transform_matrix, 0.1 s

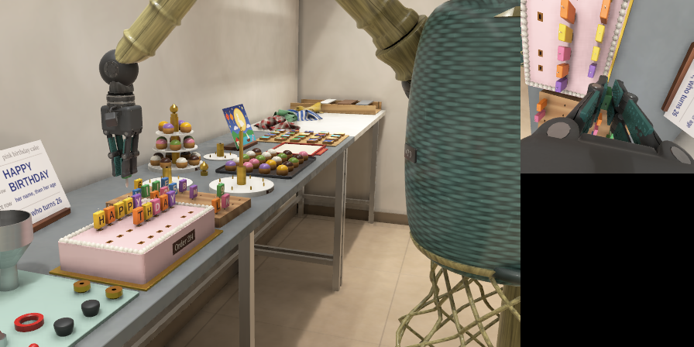R 795 -266 166, 1 -1 -100, 91 -41 1, 11. Base. Camera 541 973 447, -5 -97 -23, -100 6 0
matrix: 0.414 0.910 0.007 0.795 0.910 -0.414 -0.005 -0.266 -0.002 0.009 -1.000 0.166; gripper: 0.011
base: 0.000 0.000 0.000

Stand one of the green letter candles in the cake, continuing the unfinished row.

matrix: 0.411 0.912 0.008 0.785 0.912 -0.411 0.000 -0.212 0.004 0.008 -1.000 0.166; gripper: 0.000
